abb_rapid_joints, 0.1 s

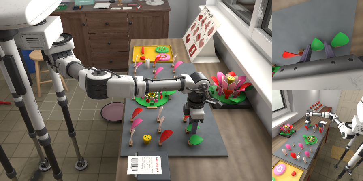R joints 56 97 -98 70 99 -85 12, 826 -233 45, 1 0 -100, 1 -100 0, 42. Torso joints 532. Base. Camera 628 -945 733, -4 82 -57, 100 3 -3
MoveAbsJ [56.5,97.2,-97.8,70.4,99.2,-84.8,12.5], vmax, fine, tool0;
g_MoveTo 41.6;
Set_torso [532.4];
Set_base [0.0,0.0,0.0];

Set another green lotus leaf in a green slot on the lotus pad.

MoveAbsJ [56.5,98.0,-96.9,70.3,99.7,-85.9,12.4], vmax, fine, tool0;
g_MoveTo 39.3;
